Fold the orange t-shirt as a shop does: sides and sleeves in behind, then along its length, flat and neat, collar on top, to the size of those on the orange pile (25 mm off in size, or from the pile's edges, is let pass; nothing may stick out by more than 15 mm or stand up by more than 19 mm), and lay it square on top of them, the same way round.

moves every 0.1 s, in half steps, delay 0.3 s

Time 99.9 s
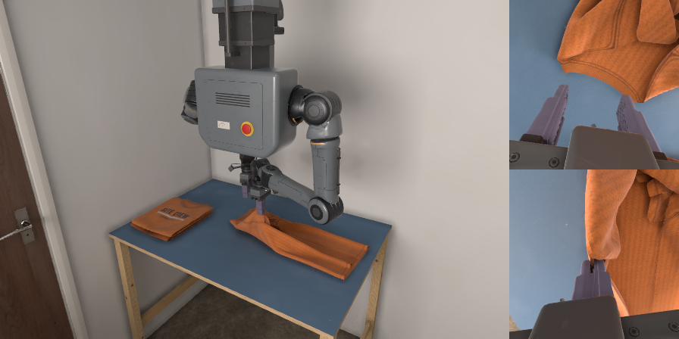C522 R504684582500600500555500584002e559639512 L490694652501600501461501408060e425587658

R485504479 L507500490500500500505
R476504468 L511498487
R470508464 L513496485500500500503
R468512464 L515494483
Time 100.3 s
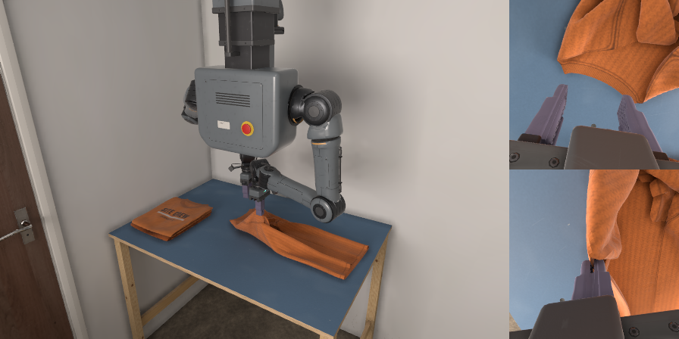C522 R502684580500600500555500584002e561639513 L490694651501600501461501408065e426587658

R469514462 L515496481500500500503
R469516462 L515496481500502500500
R470518464 L515496483500504500503
R472520466 L517494483500504500500
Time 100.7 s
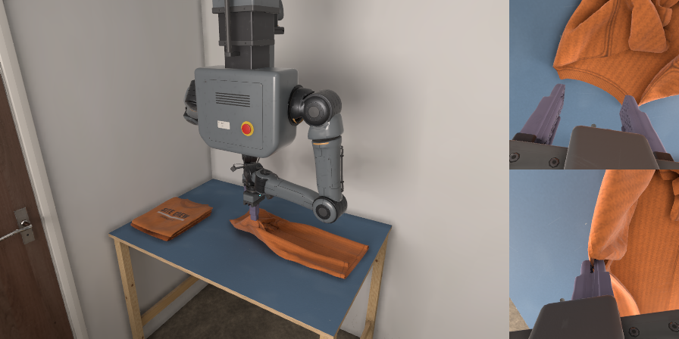C522 R496687572500600500555500584003e563638512 L494693647501600501461501408071e429588659

R474522466 L517494481500504500503
R474524468 L515496481500506500500
R474526470 L515496483500506500500
R478528472 L515496483500506502500
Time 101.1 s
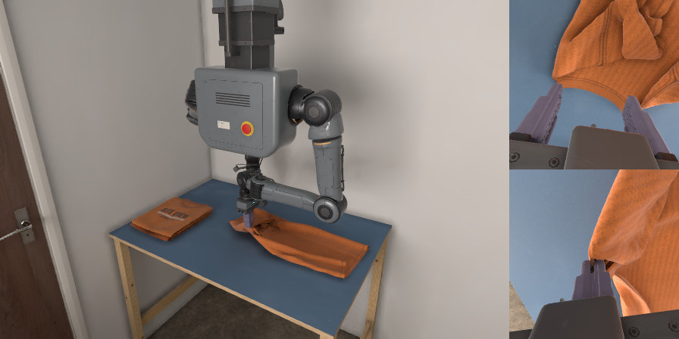C522 R489691564500600500555500584003e563638512 L497692643501600501458501409077e432589659

R480528475 L517496481500506502505
R480530477 L517496481498506500500
R480532477 L515496483498506500503
R481532479 L515494483500506500500
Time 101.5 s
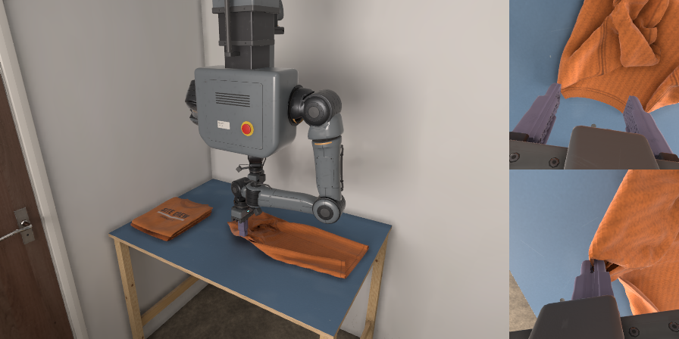C522 R484697558500600500555500584003e561639512 L501691639500600501454501411082e437591659

R487532481 L517494481500506500503
R489534483 L515496481500506500500
R489534485500498500500 L515496483500506500500
R491530487 L511496485500506500500
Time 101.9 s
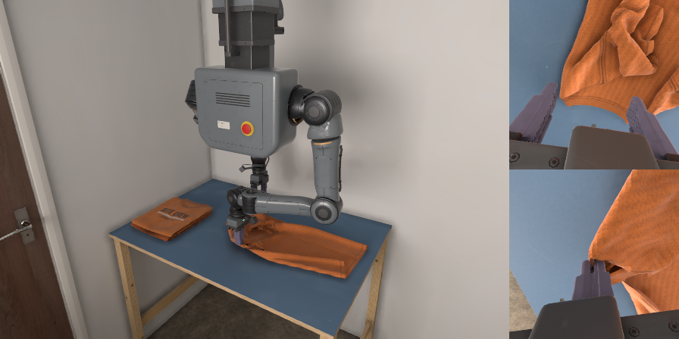C522 R480705553500600500555500584003e559639511 L504690635500600500450500413088e440592659

R493524491 L511498489500504500500
R494518494 L509498491500504500500
R496514496500500500490 L506498494500502500503
R498508498 L504498496e510494503
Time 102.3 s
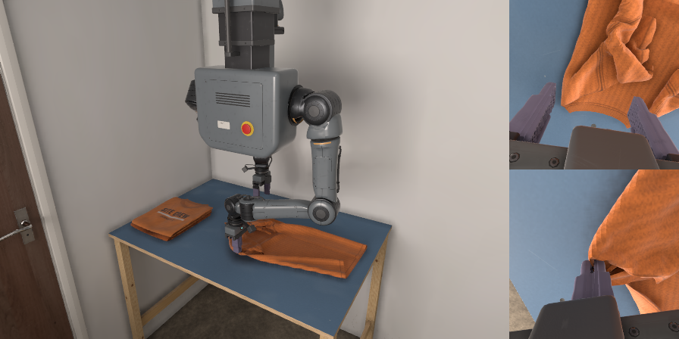C522 R478712550500600500554500584003e556639509 L507689632500600500446500416088e444593659

hold
hold
R500500500
hold
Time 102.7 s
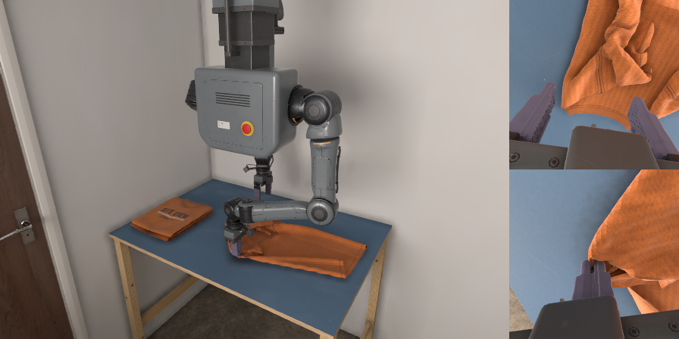C522 R478714550500600500554500584002e556639509 L508688631500600500446501416091e446592659

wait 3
L498502500 B500500499
R502500500 B500500498
R502500498 L498500500 B499501497
R504500498500498500500 L498498500500498500500 B499502496
R502500498500496500500 L496500502 B499502494
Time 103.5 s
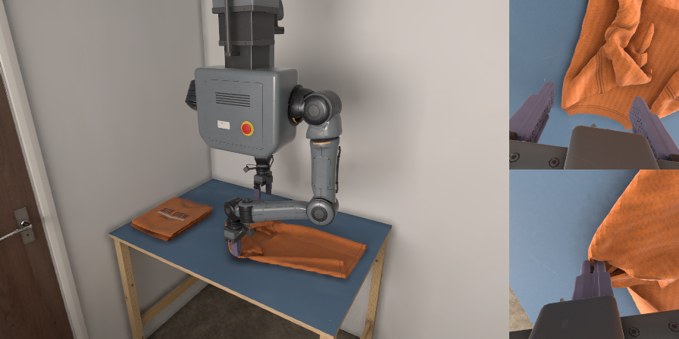C522 R478714550500600500554500584002e556639509 L508689631500600500445500416091e446592659

R504500498 L496500502500498500500 B499502493
R506500496500496500500 L496500500500496500500 B498503492
R506500496 L496500500500496500500 B498503491
R504500498500496500500 L494500502500496500500 B498503490
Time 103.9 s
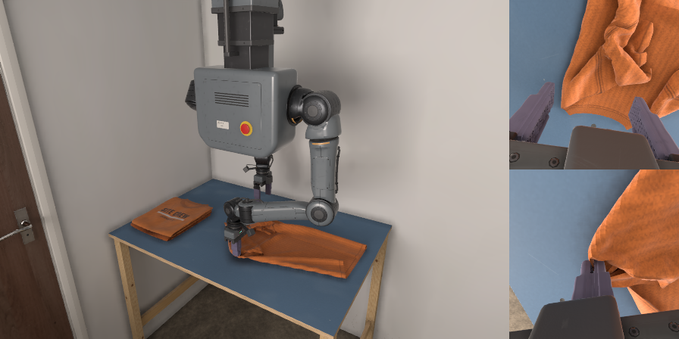C522 R478714550500600500554500584002e555639508 L508689631500600500445500416091e446592660

R508500498500496500500 L496500502500496500500 B498504489
R508500496498494500500 L494500502500494500500 B498505488
R508500494498494500500 L492500502500494500500 B498505487
R508500496500494500500 L492500502500494500500 B498505485
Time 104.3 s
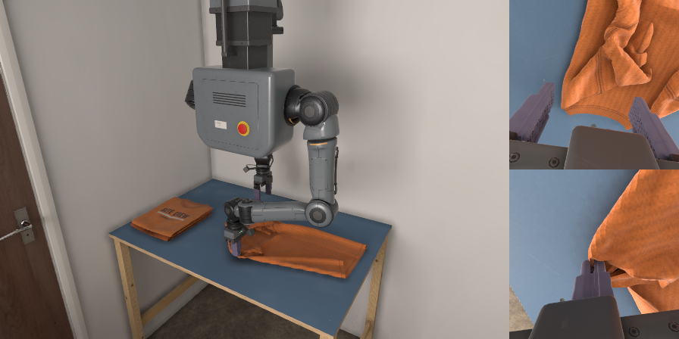C522 R478714550500600500554500584002e554639505 L508689631500600500445500416091e447592661

R512500496500494500500 L494500502500494500500 B497505484
R512500496500494500500 L492500502500494500500 B497505484
R510500494500494500500 L490500502500494500500 B497506483
R512500496500492500500 L490500502500492500500 B497506482
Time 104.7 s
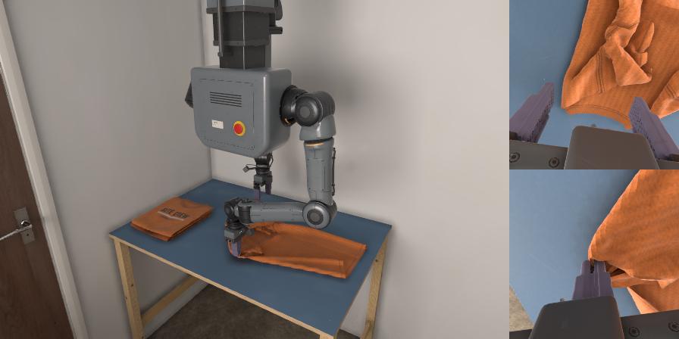C522 R478714550500600500554500584002e551638502 L508689631500600500446500416091e448592664

R512500495500492500500 L490500503500492500500 B497507482
R514500493500492500500 L492500501500492500500 B496507481
R512500495500492500500 L490500503500492500500 B496507480
R512500495500492500500 L488500503500492500500 B496507479
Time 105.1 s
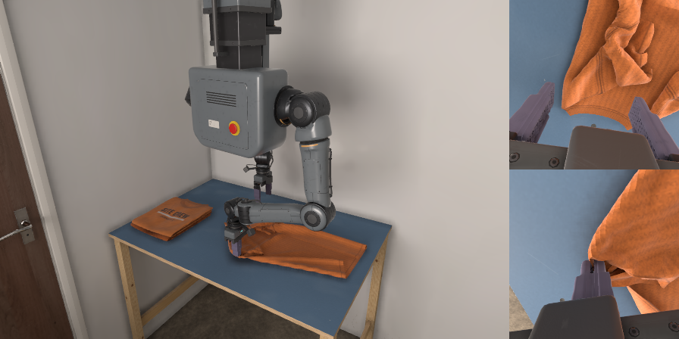C522 R478714550500600500554500584002e549638498 L508689631500600500446500416091e449592667

R513500494500492500500 L488500503500492500500 B496507479
R515500494500490500500 L490500501500492500500 B496508478
R515500492500490500500 L490500501500490500500 B496508477
R513500494500492500500 L488500504500490500500 B496508477
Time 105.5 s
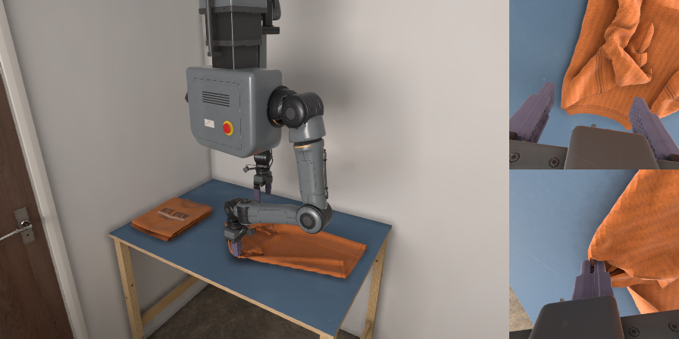C522 R478714550500600500554500584002e545637493 L508689631500600500446501416091e451592670

R515500493500490500500 L489500504500490500500 B496508477
R515500493500490500500 L488500502500492500500 B496508477
R515500495500490500500 L488500503500492500500 B496508476
R517500494500490500500 L488500503500490500500 B496509476
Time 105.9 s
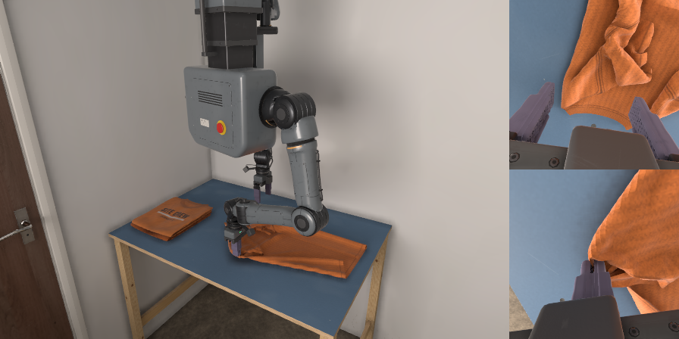C522 R478714549500600500554500584002e540636488 L508689631500600500446500416091e454592674

R517500494500490500500 L488500503500490500500 B496509476
R515500494500490500500 L488500503500490500500 B496508476
R517500493500492500500 L488500502498490501500 B496508475
R517500493500490500500 L488500502498490501500 B496509475
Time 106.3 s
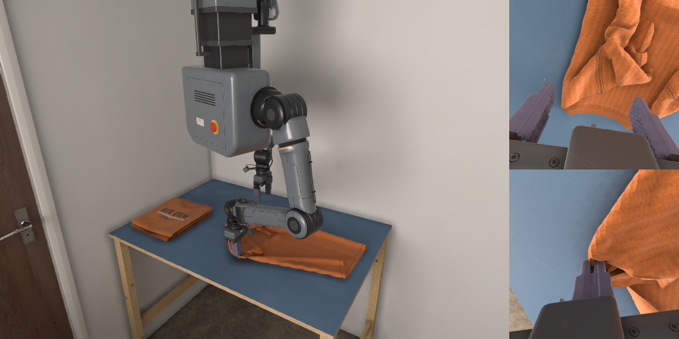C522 R478714550500600500554500584002e534635482 L508689631500600500446501416091e457591677

R514500493500490500500 L487500505500490500500 B495509476
R514500493500490500500 L487500505500490500500 B495508476
R516500492500490500500 L487500501500490500500 B496508476
R517500493500490500500 L490500502500490500500 B496508476
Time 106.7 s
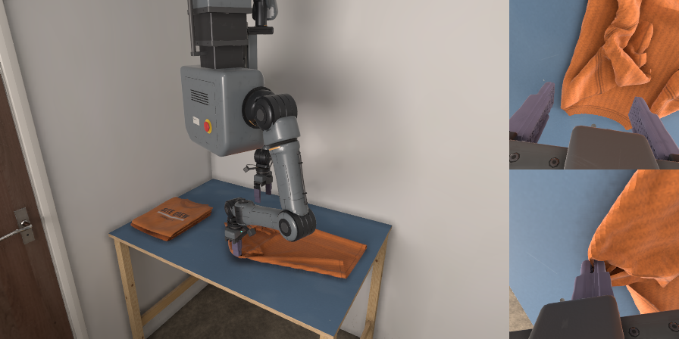C522 R478714550500600500554500584002e527634477 L508689631500600500446500416091e461591681

R515500496500490500500 L489500505501492502500 B496509476
R513500494500492500500 L488500503501492502500 B496508477
R514500493500492500500 L489500501500492500500 B496508478
R516500492500490500500 L489500501500490500500 B496508478
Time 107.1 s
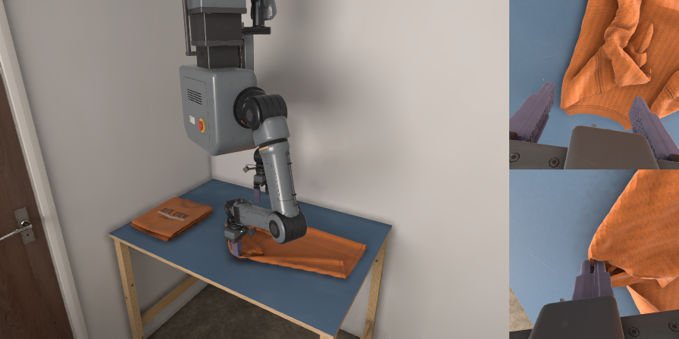C522 R478714550500600500554500584002e519633473 L508689631500600500446500416091e465591684

R512500494500490500500 L488500504500490500500 B496508478
R513500495500492500500 L491500505500492500500 B496507479
R513500495500492500500 L490500503500492500500 B497507480
R513500495500492500500 L489500502500492500500 B497507480
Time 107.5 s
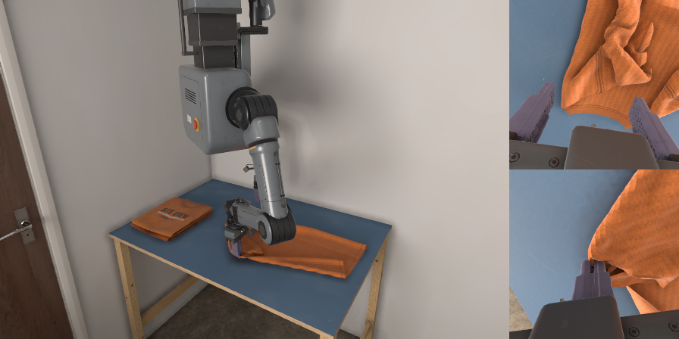C522 R478714550500600500554500584002e511632470 L508689631500600500446500416091e469591687

R514500496500492500500e491498489 L490500503500492500500 B496507481
R511500495498492501500 L491500501500492500500 B496506482
R509500492500494500500 L490500499500494500500 B497506482
R513500494502494499500 L494500502500494500500 B497506483
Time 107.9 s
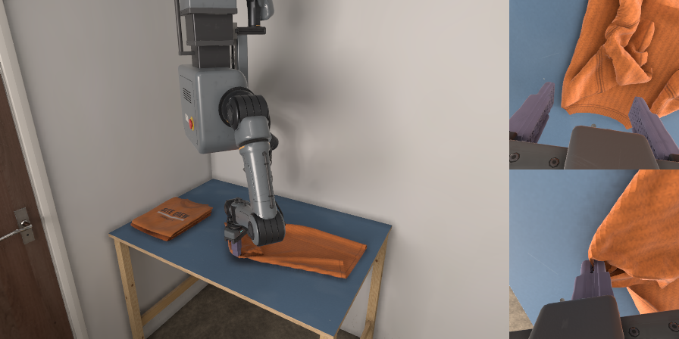C522 R479713550500600500554500584002e502632467 L508689631500600500446500416091e472591690

R513500498500494500500 L495500503500494500500 B497506484
R508500497498494501500 L490500502500494500500 B498505485
R506500495500494500500 L491500501500494500500 B498505486
R511500494500494500500 L497500500500494500500 B498504487
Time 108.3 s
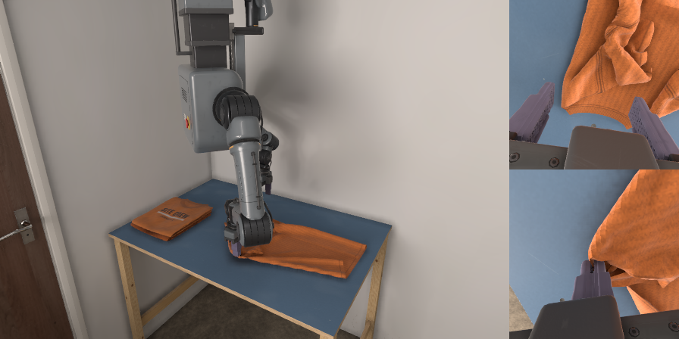C522 R479714550500600500554500584002e494631465 L508689631500600500446500416091e476591692

R508500497500496500500 L496500501500496500500 B498504488
R505500496500496500500 L494500502500496500500 B498504489
R506500498500496500500 L494500502500496500500 B498503491
R506500498500496500500 L496500501500496500500 B498503492
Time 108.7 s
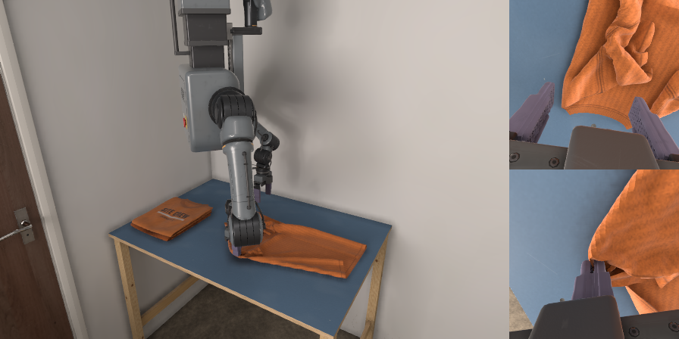C522 R478714550500600500554500584002e489631464 L508689631500600500446500416091e479591693

R505500496 B498503493
R506500498500498500500 L497500503500498500500 B499502493
L497500503 B499502494
R503500497500498500500 L499500498500498500500 B499501496
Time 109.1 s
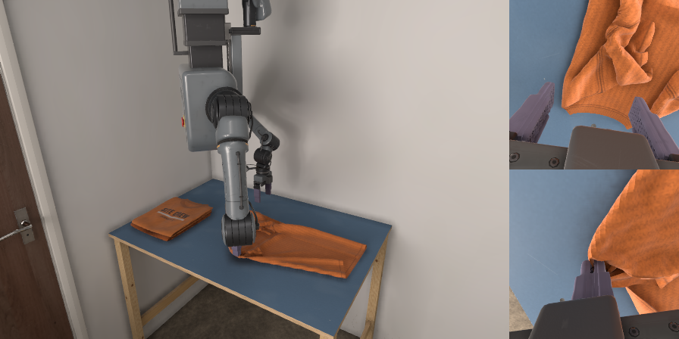C522 R478714550500600500554500584002e485630464 L508689631500600500446500416091e480590694

L497500500 B500501498
B500501499
hold
hold
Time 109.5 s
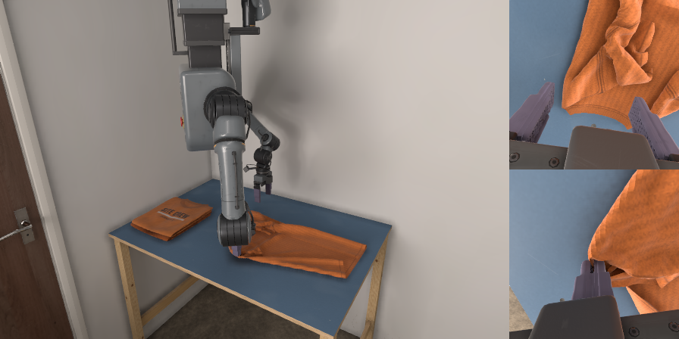C522 R478714550500600500554500584002e483630464 L508689631500600500446500416091e481590694

hold
hold
hold
hold
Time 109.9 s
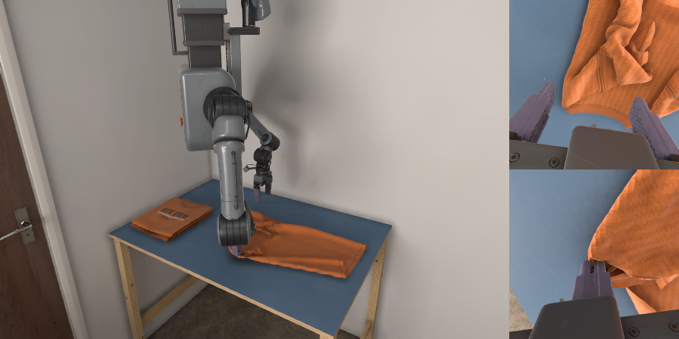C522 R478714550500600500554500584002e483630464 L508689631500600500446500416091e481590694

R497506497
R496512493500500500510
R495516491
R496516493500500500520
R496514495
